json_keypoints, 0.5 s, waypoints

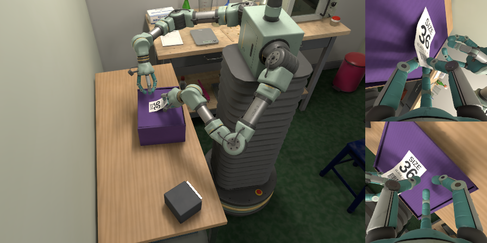R 577 -60 1018, -6 46 -89, 13 -88 -46, 28, tips 0 -22 147, 19 11 147, -18 11 146. L 494 14 1014, 43 -65 -62, 81 -2 59, 0, tips 0 9 146, 5 -3 145, -6 -3 146. Base. Camera 563 1059 1941, -10 -68 -72, -99 15 -1
{"right": {"points": [584.6, -115.6, 1124.5, 574.0, -39.6, 1029.2, 580.2, -81.3, 1007.2], "thumb": [0.0, -21.8, 146.8], "index": [19.1, 11.2, 146.7], "middle": [-18.4, 10.8, 146.4]}, "left": {"points": [442.3, 92.6, 1088.6, 502.4, 13.9, 1020.1, 486.2, 14.3, 1008.4], "thumb": [0.0, 8.7, 145.8], "index": [4.8, -2.6, 145.4], "middle": [-6.2, -3.4, 145.9]}, "base": [0.0, 0.0, 0.000]}

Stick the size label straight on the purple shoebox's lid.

{"right": {"points": [583.4, -116.6, 1124.8, 572.9, -40.6, 1029.4, 579.1, -82.1, 1007.5], "index": [19.0, 11.2, 146.7], "middle": [-18.7, 11.1, 146.5]}, "left": {"points": [441.6, 93.1, 1088.3, 501.7, 14.4, 1019.7, 485.5, 14.8, 1008.0], "thumb": [0.0, -2.2, 140.0], "index": [-9.1, 4.8, 136.0], "middle": [8.1, 4.6, 136.6]}, "base": [0.1, 0.1, 0.000]}
